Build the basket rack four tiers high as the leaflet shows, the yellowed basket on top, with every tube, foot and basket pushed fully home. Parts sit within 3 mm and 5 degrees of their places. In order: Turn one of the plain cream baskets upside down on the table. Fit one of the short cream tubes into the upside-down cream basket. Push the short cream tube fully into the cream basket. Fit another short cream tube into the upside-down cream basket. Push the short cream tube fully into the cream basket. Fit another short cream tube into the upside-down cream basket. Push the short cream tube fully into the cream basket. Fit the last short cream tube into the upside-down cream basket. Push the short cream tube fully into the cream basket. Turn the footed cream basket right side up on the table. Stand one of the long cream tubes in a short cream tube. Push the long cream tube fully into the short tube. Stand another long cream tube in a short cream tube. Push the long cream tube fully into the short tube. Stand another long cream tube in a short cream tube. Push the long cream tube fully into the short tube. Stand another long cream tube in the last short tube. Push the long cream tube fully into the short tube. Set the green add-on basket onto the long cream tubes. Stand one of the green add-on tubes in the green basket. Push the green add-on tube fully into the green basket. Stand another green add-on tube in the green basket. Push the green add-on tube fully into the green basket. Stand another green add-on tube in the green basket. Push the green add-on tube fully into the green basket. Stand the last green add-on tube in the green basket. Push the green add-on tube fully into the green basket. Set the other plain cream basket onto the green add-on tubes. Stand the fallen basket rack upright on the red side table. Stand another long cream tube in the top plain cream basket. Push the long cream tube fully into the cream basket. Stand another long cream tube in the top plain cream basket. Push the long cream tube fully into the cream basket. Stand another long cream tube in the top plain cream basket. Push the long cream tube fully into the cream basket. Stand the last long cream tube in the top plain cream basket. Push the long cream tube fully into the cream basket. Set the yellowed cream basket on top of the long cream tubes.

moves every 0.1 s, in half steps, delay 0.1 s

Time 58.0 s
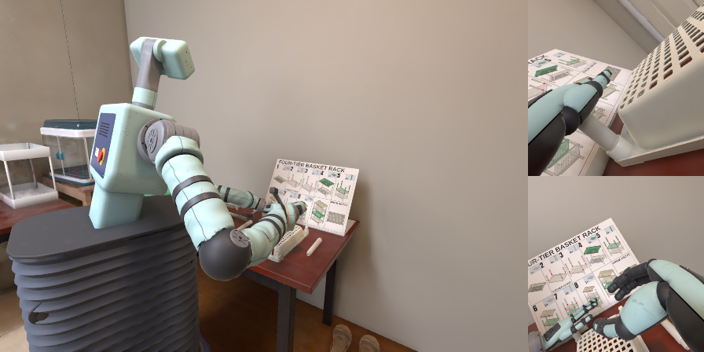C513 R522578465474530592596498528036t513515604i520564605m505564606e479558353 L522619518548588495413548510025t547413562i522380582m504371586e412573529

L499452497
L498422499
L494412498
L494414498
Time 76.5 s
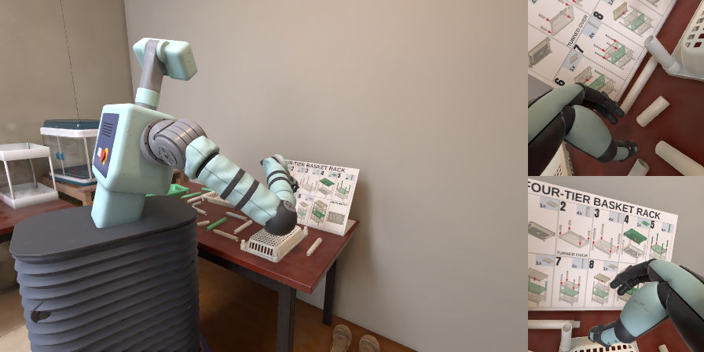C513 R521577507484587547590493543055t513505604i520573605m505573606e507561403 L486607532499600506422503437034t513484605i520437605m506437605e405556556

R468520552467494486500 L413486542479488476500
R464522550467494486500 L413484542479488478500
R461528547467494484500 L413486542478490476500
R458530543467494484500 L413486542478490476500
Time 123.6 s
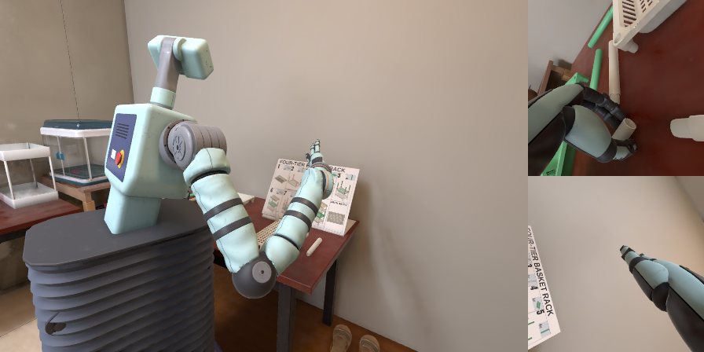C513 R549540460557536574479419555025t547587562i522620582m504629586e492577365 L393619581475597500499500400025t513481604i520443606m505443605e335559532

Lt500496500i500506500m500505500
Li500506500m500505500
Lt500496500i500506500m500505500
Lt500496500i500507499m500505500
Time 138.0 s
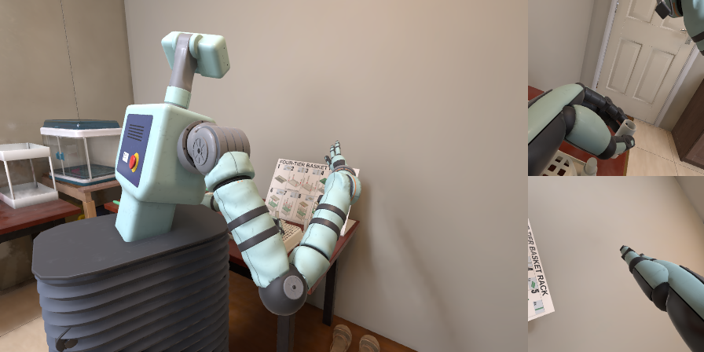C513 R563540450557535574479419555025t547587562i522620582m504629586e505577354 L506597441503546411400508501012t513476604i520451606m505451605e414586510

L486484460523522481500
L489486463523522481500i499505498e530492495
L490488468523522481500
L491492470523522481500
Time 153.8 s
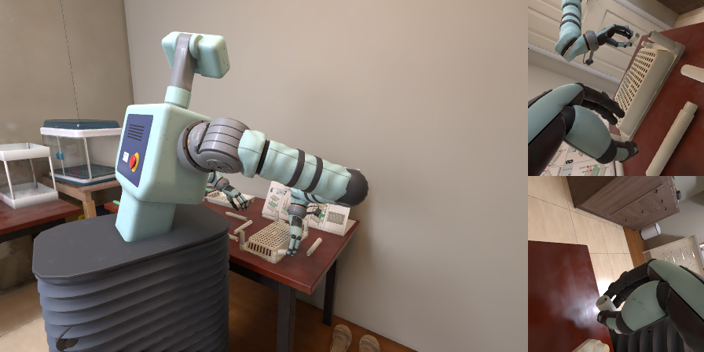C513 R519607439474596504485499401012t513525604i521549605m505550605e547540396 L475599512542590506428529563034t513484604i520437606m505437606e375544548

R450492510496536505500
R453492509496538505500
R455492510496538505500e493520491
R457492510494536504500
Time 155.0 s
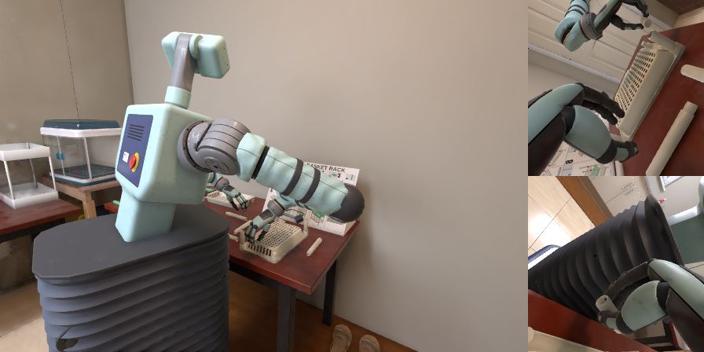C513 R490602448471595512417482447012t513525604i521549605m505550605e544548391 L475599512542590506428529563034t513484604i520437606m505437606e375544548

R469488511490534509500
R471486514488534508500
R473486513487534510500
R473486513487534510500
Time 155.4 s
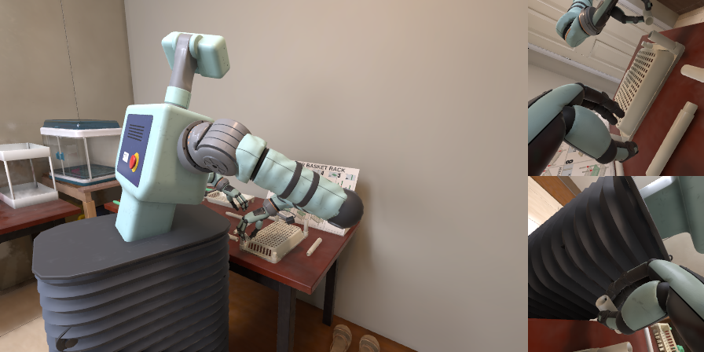C513 R483600451469594511408473472012t513525604i521549605m505550605e542550389 L475599512542590506428529563034t513484604i520437606m505437606e375544548

R476486512487534510500
R478486512488534512500
R479486513488532512500
R482486512486532512500
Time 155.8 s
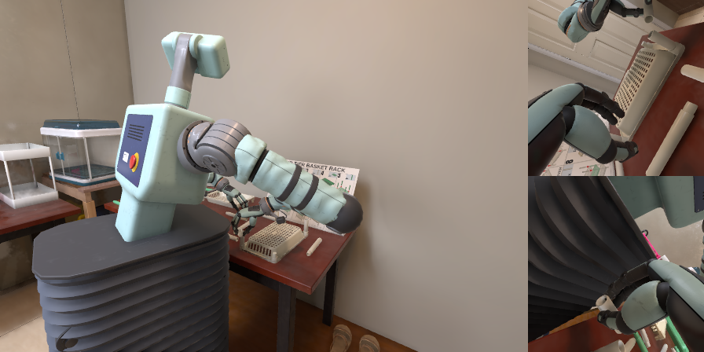C513 R478597454464593510407464500012t513525604i521549605m505550605e541553386 L475599512542590506428529563034t513484604i520437606m505437606e375544548

R484486513486532512500
R485488511486532512500
R486488512486532514500
R489486511486532514500
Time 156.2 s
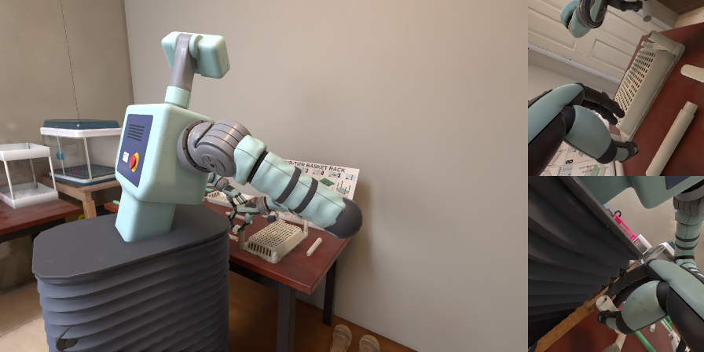C513 R474595457459591509413458527012t513525604i521549605m505550605e540554383 L475599512542590506428529563034t513484604i520437606m505437606e375544548

R489486511488532514500
R491488511488530514500
R494488510485530515500t503515496
R496488509485530515500
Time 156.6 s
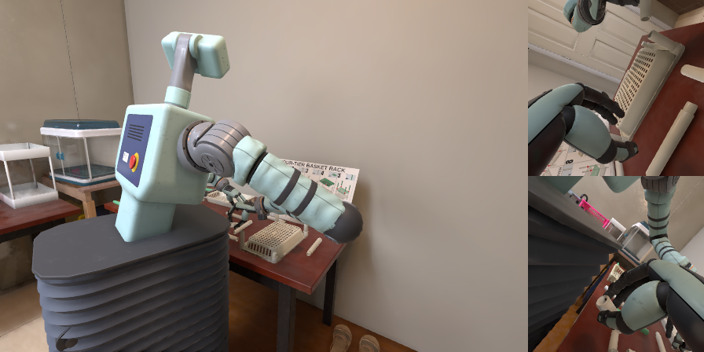C513 R471592460451587510428453551012t513525604i521549605m505550605e539555379 L475599512542590506428529563034t513484604i520437606m505437606e375544548

R499490508488528514500
R498492504494518510500
hold
hold
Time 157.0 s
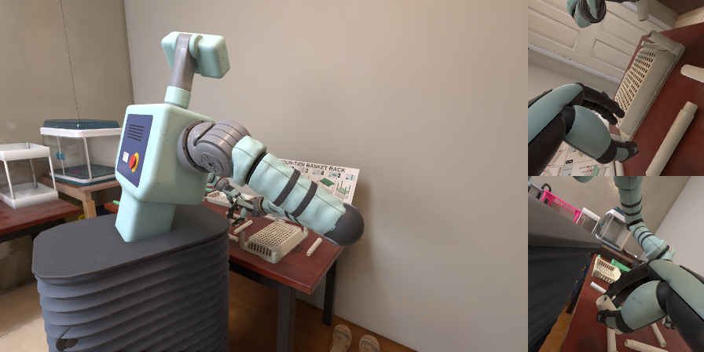C513 R471590462445582512444452568012t514525605i521550605m505549605e538555376 L475599512542590506428529563034t513484604i520437606m505437606e375544548

hold
R500494504495512507500e503492499
R501492507488526514500
R504490506487530516500
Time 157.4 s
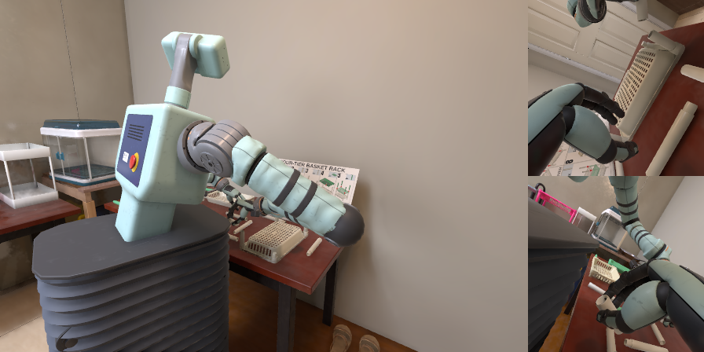C513 R471590463443581513448452571012t514525605i521550605m505549605e539554376 L475599512542590506428529563034t513484604i520437606m505437606e375544548

R504490506486530518500t501515495m500494498
R507492505486530518500
R508492506486530518500
R509492504488528519500
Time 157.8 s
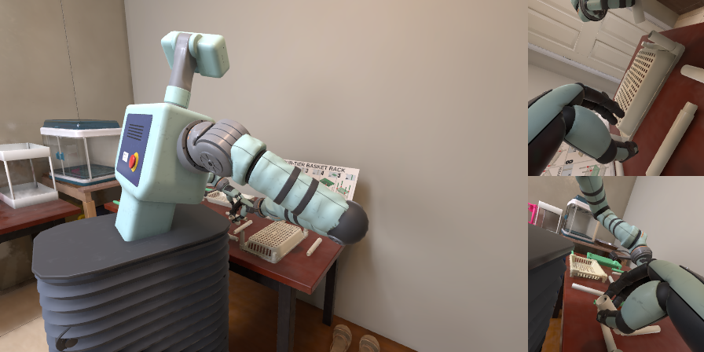C513 R472588464436575518473456585012t514525604i521550605m506550605e539552373 L475599512542590506428529563034t513484604i520437606m505437606e375544548

R512494503488528519500
R513494501488530519500e487514473
R513494501490530520500e463542454
R518496499489530521500e452550450
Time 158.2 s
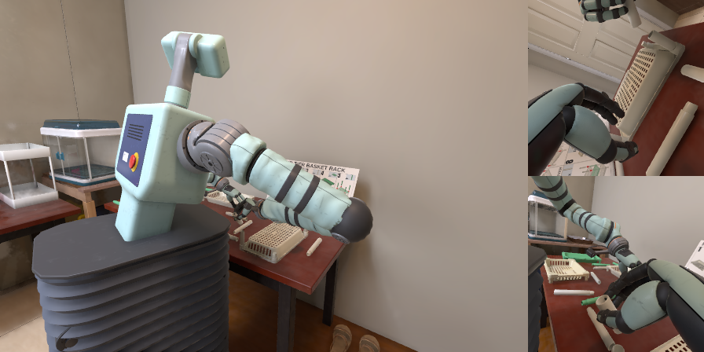C513 R475587466430566527502464593012t514525604i521550605m506550605e536554366 L475599512542590506428529563034t513484604i520437606m505437606e375544548

R519496497489530521500e448544453
R521498496490530520500e447542456
R523498497490530520500e445538460
R522500494489530521500e444536462
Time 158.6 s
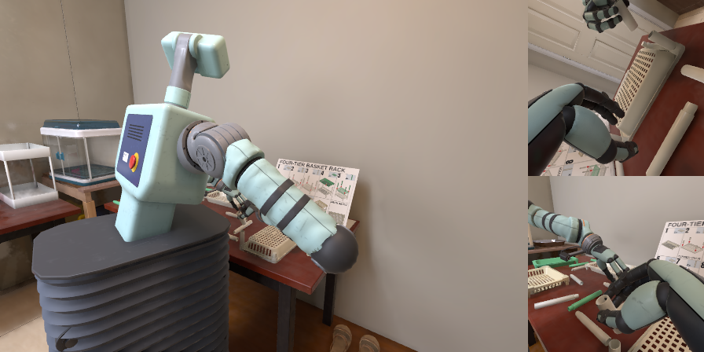C513 R480586466428559537525473593012t514525604i521550605m506550605e528561359 L475599512542590506428529563034t513484604i520437606m505437606e375544548

R525502491491530522500e444532464
R526502489492530520500
R526502489492530520500
R527504487492530520500
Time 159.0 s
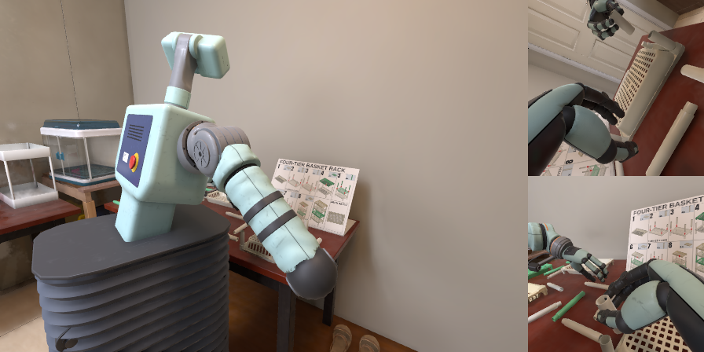C513 R486587465428550549549486586012t514525604i521550605m506550605e516567350 L475599512542590506428529563034t513484604i520437606m505437606e375544548

R528506484493528521500
R531506483493530521500
R532506481493530521500
R533506479493530521500
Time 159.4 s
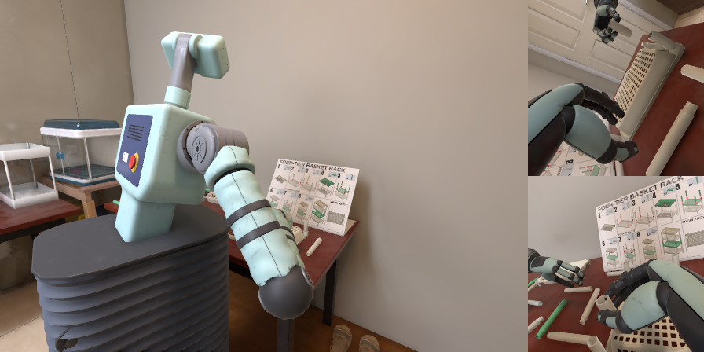C513 R493588462433542561568501574012t514525604i521550605m506550605e503571344 L475599512542590506428529563034t513484604i520437606m505437606e375544548

R533508479493530521500
R534510475495530522500
R536510471495530522500
R536512470496532520500
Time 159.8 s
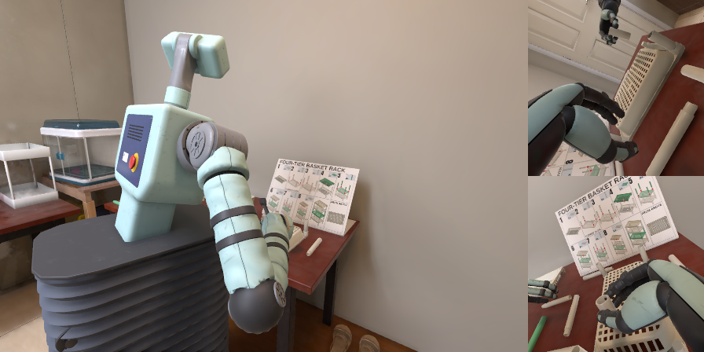C513 R501590457442534574581516556012t514525604i521550605m506550605e492573339 L475599512542590506428529563034t513484604i520437606m505437606e375544548

R535514467496532520500
R533518468497528518500
R530522469498526516500
R524526478499520513500
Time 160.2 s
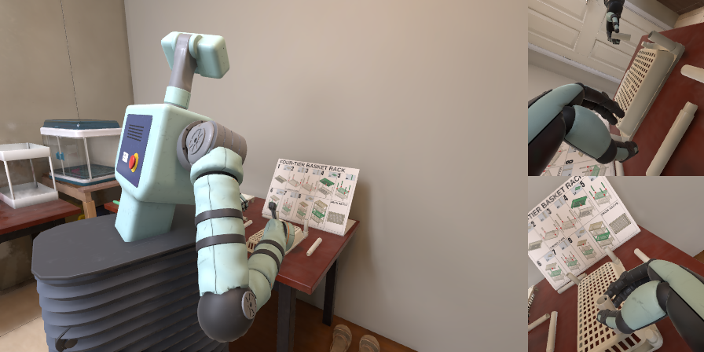C513 R509593451455529585588531536012t514525604i521550605m506550605e480574337 L475599512542590506428529563034t513484604i520437606m505437606e375544548

R515530485499514508500
R508526490498508506500
R504516495t500515495m499493497
R501506498
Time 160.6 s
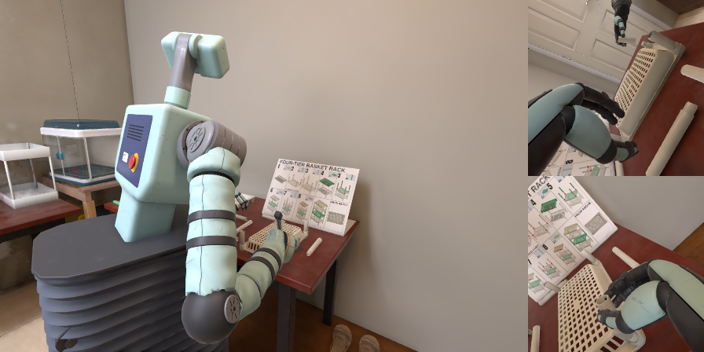C513 R514600447463527589589538525012t514525604i521550605m506550605e475574337 L475599512542590506428529563034t513484604i520437606m505437606e375544548

hold
hold
R498506499510500491500
R497512501517500485500
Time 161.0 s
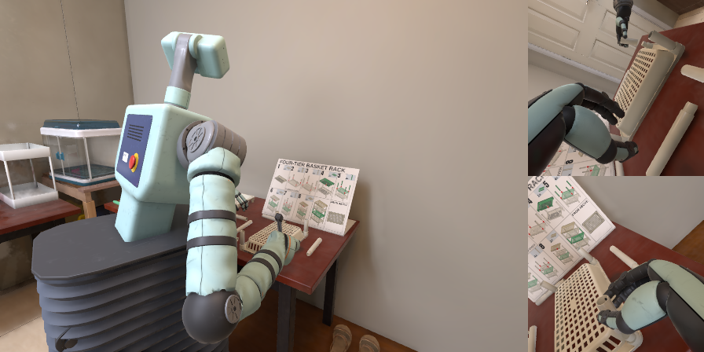C513 R514601447463527589589539525012t513525604i521550605m505550605e475574337 L475599512542590506428529563034t513484604i520437606m505437606e375544548

R498512499511500489500
R499508497504500495500
R496504498
R494502498
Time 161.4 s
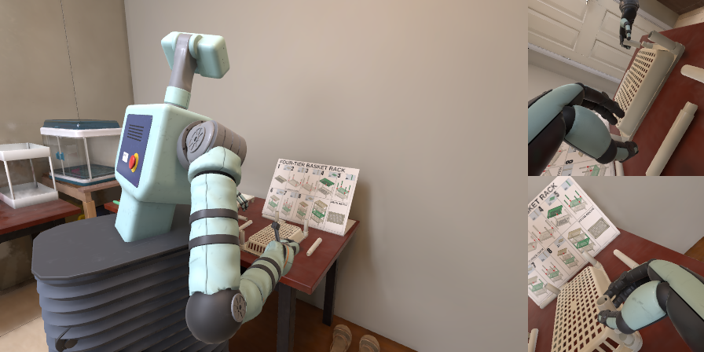C513 R514604447465522591591530528012t513525604i521550605m505550605e477573335 L475599512542590506428529563034t513484604i520437606m505437606e375544548

R493500497
R493498497501500498500
R489496495505500487500
R487496495508500475500
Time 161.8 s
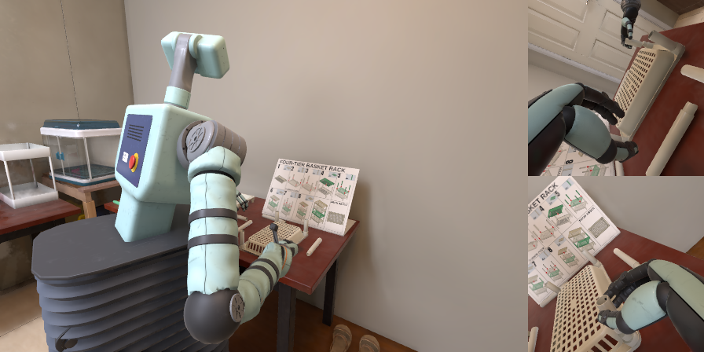C513 R513604447465522591592529528012t513525604i521550605m505550605e476573335 L475599512542590506428529563034t513484604i520437606m505437606e375544548

R485496494509500469500
R486498497509500467500
R488500497510500470500
R489502495508500475500
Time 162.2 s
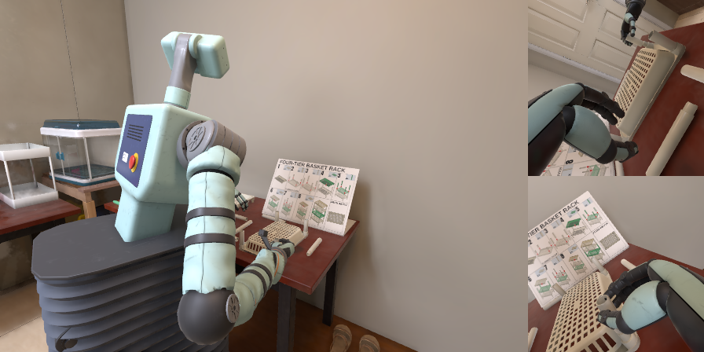C513 R510604446470523593595506529012t513525604i521550605m505550605e474572334 L475599512542590506428529563034t513484604i520437606m505437606e375544548

R493502495504500484500
R497504497503498493500
R498504499502498496500
hold
